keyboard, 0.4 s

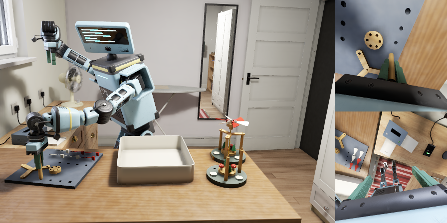R -711 176 1696, 0 100 0, -58 0 82, 110. L -559 580 1120, 0 100 0, -1 0 -100, 14. Base. Camera 666, 1 27 96, 100 -3 0

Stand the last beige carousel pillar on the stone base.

L> d31 r29 s6 x14
